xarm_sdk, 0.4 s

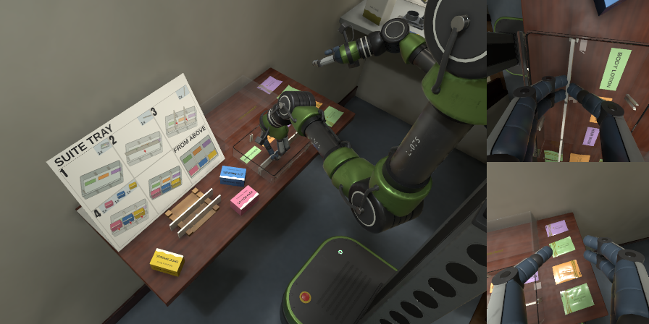R 503 -241 201, 75 -13 -64, -17 -99 0, 44, tips 0 -31 145, 12 30 147, -12 30 147. L 441 71 49, -10 0 -100, 100 1 -10, 0, tips 0 7 144, 12 -7 146, -12 -8 146. Base. Camera 56 664 895, 40 -47 -79, -74 -67 2
right.set_servo_cartesian([502.7, -240.7, 200.8, 179.9, -49.8, -9.7])
right.set_gripper_position(293)
right.move_thumb(0.0, -30.7, 145.3)
right.move_index(11.5, 30.0, 147.1)
right.move_middle(-11.5, 29.9, 146.8)
left.set_servo_cartesian([441.3, 71.3, 49.4, -174.3, 0.0, 90.8])
left.set_gripper_position(0)
left.move_thumb(0.0, 7.1, 144.4)
left.move_index(11.5, -7.4, 146.3)
left.move_middle(-11.5, -7.6, 146.4)
base.move(0.0, 0.0, 0.0)

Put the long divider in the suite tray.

right.set_servo_cartesian([502.6, -240.6, 200.8, 179.9, -49.9, -9.7])
right.set_gripper_position(292)
right.move_thumb(0.0, -30.7, 145.2)
right.move_index(11.5, 30.1, 147.0)
right.move_middle(-11.5, 29.5, 146.8)
left.set_servo_cartesian([441.4, 71.3, 37.3, -174.3, -0.1, 90.8])
left.move_thumb(0.0, -17.0, 130.4)
left.move_index(11.5, 15.5, 134.3)
left.move_middle(-11.5, 16.3, 133.4)
base.move(0.1, 0.0, 0.0)
